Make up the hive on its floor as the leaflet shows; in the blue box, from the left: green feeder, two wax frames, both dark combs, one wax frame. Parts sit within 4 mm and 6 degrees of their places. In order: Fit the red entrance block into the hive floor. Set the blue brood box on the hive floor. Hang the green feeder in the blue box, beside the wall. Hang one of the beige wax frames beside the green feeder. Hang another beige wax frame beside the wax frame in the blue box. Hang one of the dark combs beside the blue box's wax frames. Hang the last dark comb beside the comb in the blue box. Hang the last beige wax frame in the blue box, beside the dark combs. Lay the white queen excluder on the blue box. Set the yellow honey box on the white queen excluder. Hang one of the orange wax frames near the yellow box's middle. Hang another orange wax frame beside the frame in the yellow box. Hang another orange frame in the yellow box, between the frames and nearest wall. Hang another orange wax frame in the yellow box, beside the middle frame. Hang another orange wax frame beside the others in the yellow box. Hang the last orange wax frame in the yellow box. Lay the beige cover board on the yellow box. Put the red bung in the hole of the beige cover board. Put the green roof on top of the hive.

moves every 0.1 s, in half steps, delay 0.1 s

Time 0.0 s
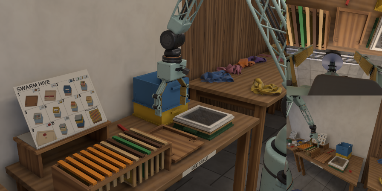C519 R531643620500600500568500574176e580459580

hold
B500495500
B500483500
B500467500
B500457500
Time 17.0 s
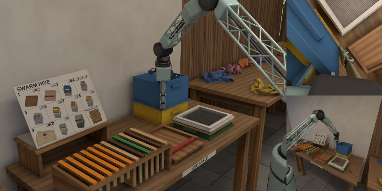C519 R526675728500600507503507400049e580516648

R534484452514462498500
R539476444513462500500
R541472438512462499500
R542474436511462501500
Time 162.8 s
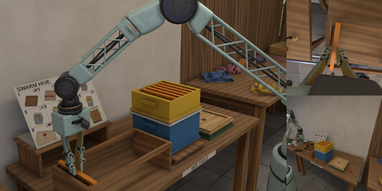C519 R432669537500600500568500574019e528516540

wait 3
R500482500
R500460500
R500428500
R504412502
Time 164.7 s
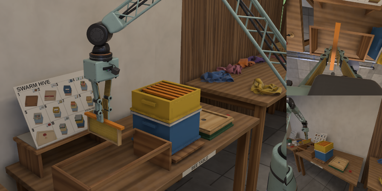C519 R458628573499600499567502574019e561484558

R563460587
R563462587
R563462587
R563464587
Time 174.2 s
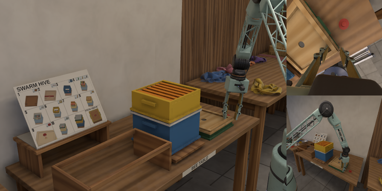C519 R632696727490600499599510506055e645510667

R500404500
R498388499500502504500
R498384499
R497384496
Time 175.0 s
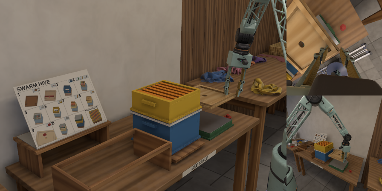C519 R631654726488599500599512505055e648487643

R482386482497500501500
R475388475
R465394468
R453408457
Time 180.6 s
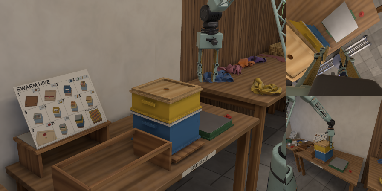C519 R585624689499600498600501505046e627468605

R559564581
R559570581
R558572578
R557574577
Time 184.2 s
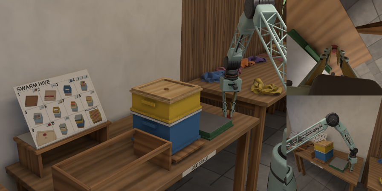C519 R635705757500600500600500504020e643530681

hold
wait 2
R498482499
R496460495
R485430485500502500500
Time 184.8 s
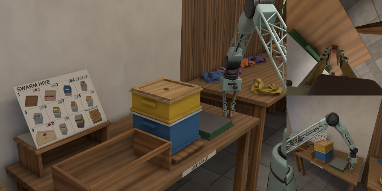C519 R635704757500600500600500504020e643529681

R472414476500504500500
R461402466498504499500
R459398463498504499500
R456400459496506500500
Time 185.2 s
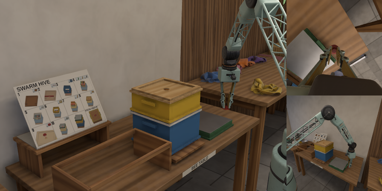C519 R629685751500600502600500502021e640516671

R453400460496506500500
R451404456496506500500
R449406455496506500500
R445408453495508502500
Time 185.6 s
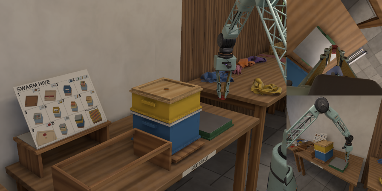C519 R620667744501600502600500498020e636501658

R443410450495508502500
R439414448496510500500
R437418444497510501500
R433424442497510501500
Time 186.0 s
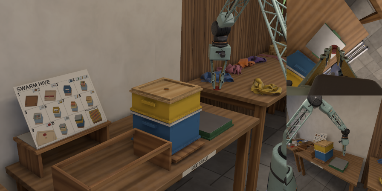C519 R609648734500600502600500492020e631489643

R431426439496510503500
R427432437495512502500
R426438434495512502500
R422444434496512500500
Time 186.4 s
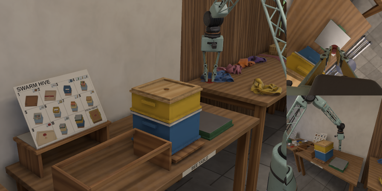C519 R593631720500600502598500483020e626480629

R419448430496512500500
R417454429497514501500
R416460427496514503500
R413468425496514503500
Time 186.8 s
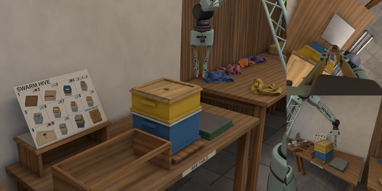C519 R578622707501600502597499475020e621474616

R411474424496514503500
R411480424496514503500
R411486424496516503500
R409492423496516503500
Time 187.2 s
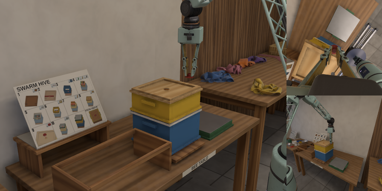C519 R558616690501600502593500464020e615471606

R410496421496516503500
R412500422496516503500
R413504425496514503500
R422508434496512503500
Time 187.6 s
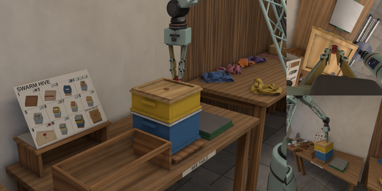C519 R540615674501600502588500453020e608470598

R435510443496512503500
R457512462
R474512477498504504500
R489508492
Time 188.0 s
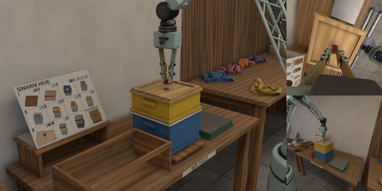C519 R529616664502600501585499447020e602471594

hold
hold
R500514500497500501500
R500528500
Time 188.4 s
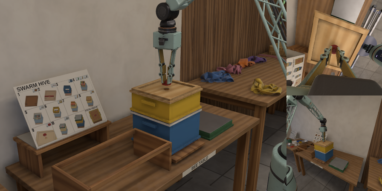C519 R528617663500600500585500447020e601471594

R500534500
R501526498
R500514500502500501500
R500506500
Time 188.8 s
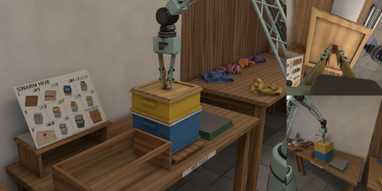C519 R528623663500600499585499447020e599473597

hold
hold
R500500500500500500512
hold
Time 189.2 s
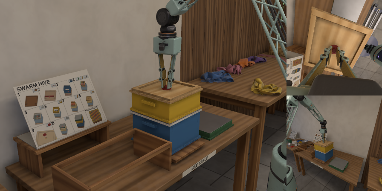C519 R528624663500600500585500447020e599472597

hold
hold
R500496500
R500482500
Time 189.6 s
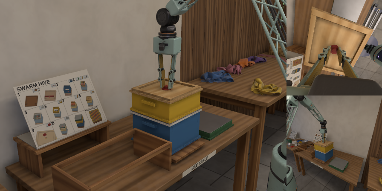C519 R528624663500600500585500447032e599472597

R504466505
R528464528
R554476556496502503500
R573490577490504506500
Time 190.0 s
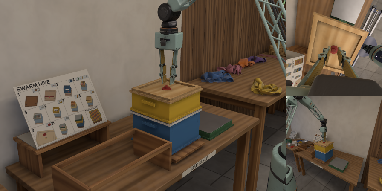C519 R531618666500600500585500447032e602471596

R579500582486504509540
R582510584485504510540
R582516584483506511540
R581520583482506513540
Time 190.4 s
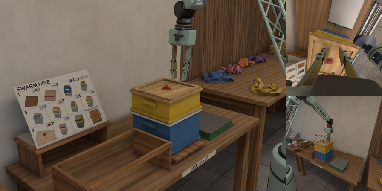C519 R548618683492599490583501444051e611472606

R579524582481506515540
R578530579481506515532
R578534579481506515500
R575540578482506513500
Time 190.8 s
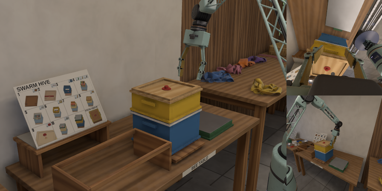C519 R562622698482596478581502441101e619479625

R575544576483506511500
R573550577485506510500
R572556574485506510500
R571560571487506511500
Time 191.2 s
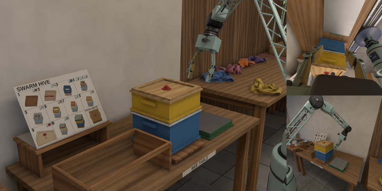C519 R579632716471589465578501437104e628492646

R567566571488504510500
R566568568491504509500
R563574565492504507500
R561578561492504507500
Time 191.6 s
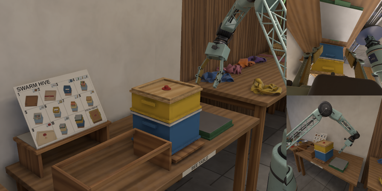C519 R592643729465584459576501436104e637509665

R559582560493504505500
R557584559495504506500
R554586556495504504500
R553592555496502503500
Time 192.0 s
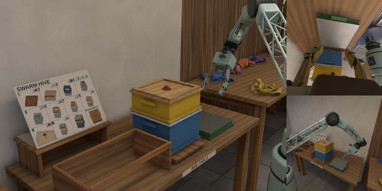C519 R606661743459579454575500434104e646529681

R548594550499502502500
R546596549499502502500
R542592545
R536586539
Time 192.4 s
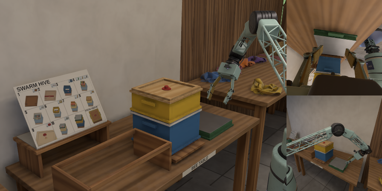C519 R616680753457576451575499433104e653551693

R529570531503502499500
R517550523
R510534515
R503516506
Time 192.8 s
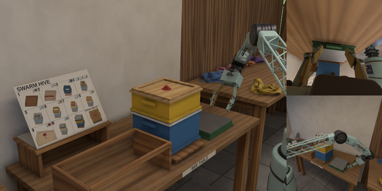C519 R622693759457576451574499433104e658568699

hold
hold
R500498500
R498502499
